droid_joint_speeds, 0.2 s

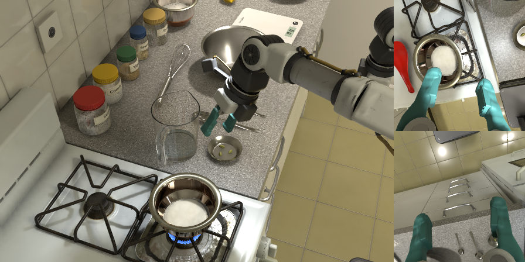R joints -32 1 -4 125 0 53 28, 339 -34 206, 0 0 -100, 0 100 0, 72. L joints 37 54 69 75 109 -70 -3, 621 199 244, 36 18 -91, -52 -77 -36, 44. Torso joints 756. Camera 405 854 939, 26 -65 -72, -93 -36 -1

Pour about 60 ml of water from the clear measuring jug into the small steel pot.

[0.00, 0.00, 0.00, 0.00, 0.00, 0.00, 0.00, 0.00, -0.61, 0.21, -0.45, -0.39, -0.30, 0.32, 2.10, 0.39, 0.000]
